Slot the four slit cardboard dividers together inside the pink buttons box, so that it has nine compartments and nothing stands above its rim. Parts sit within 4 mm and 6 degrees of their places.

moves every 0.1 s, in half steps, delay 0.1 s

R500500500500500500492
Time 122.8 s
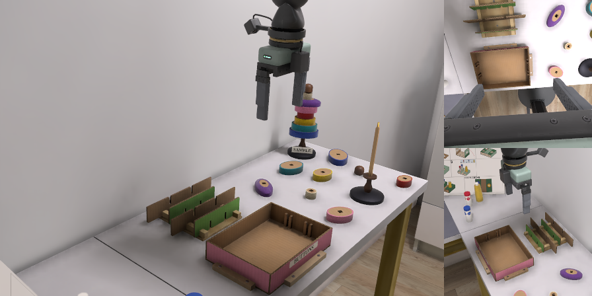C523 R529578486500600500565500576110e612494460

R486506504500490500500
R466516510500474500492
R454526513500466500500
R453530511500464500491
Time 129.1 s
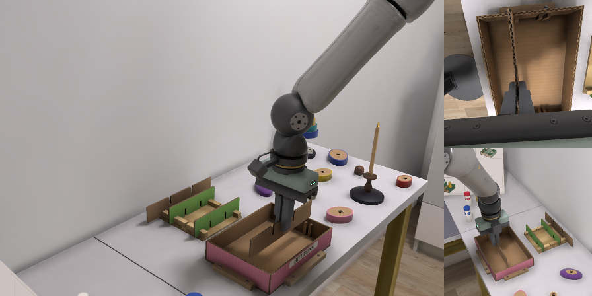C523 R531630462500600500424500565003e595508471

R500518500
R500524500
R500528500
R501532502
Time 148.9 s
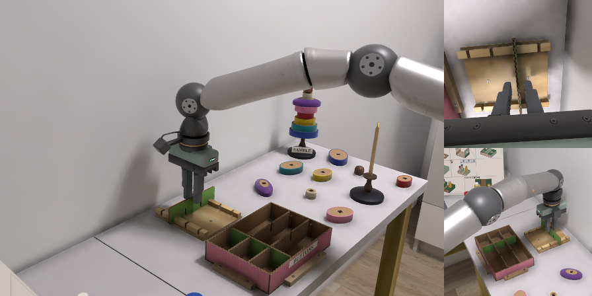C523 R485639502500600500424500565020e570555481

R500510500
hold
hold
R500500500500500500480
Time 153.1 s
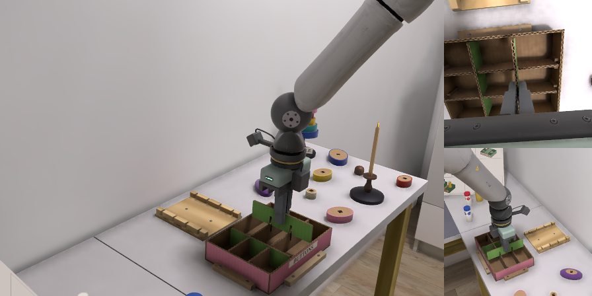C523 R532633472500600501565500576003e592507462

R500538500
R500538500
R500530500
R500518500
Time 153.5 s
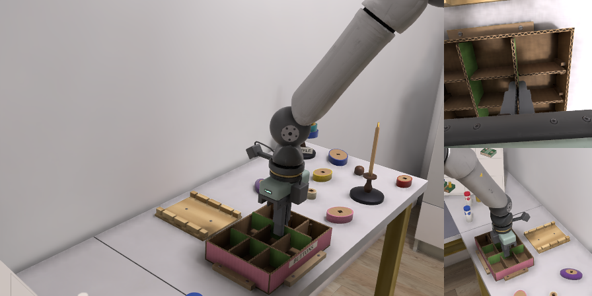C523 R532640472500600500566500576003e588511463

hold
hold
R500506500500500500517
hold
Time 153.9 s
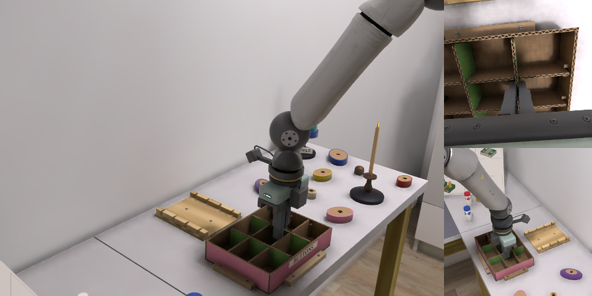C523 R532642472500600501566500576005e587512463

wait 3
R500500500
hold
hold
R500472500
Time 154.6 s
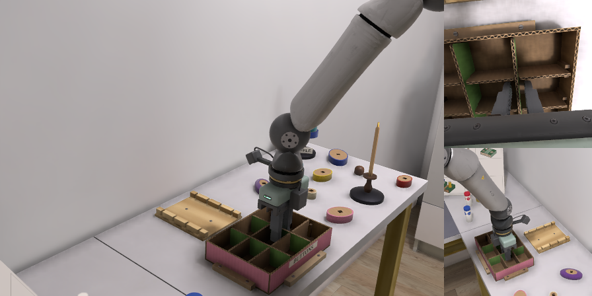C523 R532643472500600501566500576020e587512463

R500442500
R502420499
R500410500
R500408500
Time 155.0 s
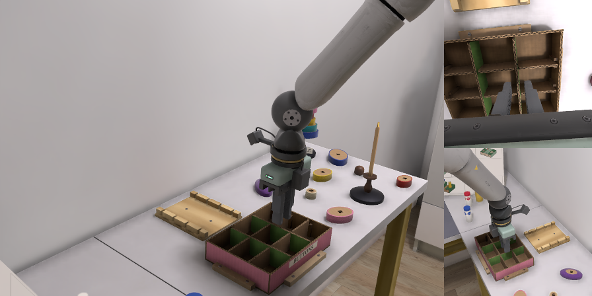C523 R532629472499600501566500576020e593506462

R500418500
R500452500
R500484500
hold
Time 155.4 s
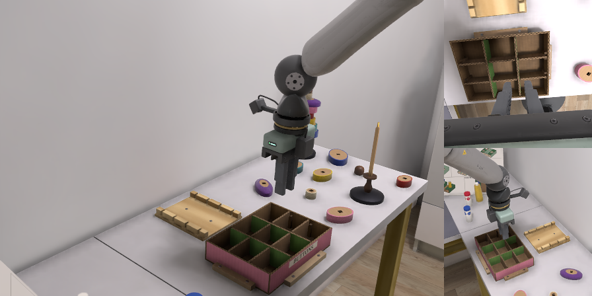C523 R532615472499600501566500576020e601499459

hold
hold
hold
hold
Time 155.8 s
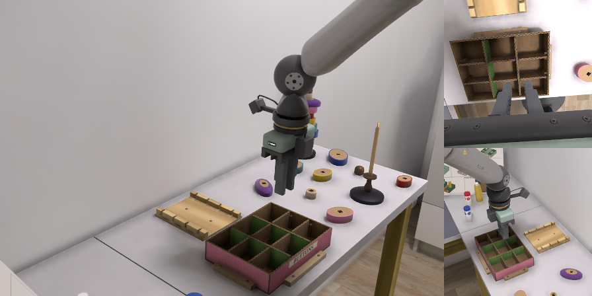C523 R532615472500600501566500576020e601499459

hold
hold
hold
hold
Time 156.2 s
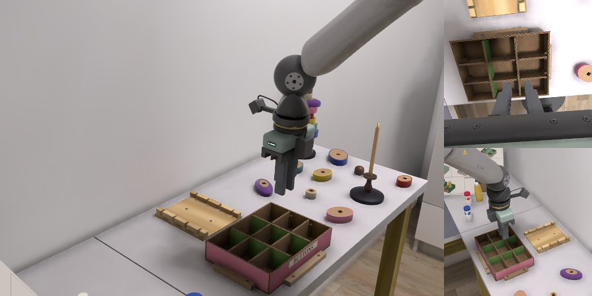C523 R532615472500600501566500576020e601499459

done
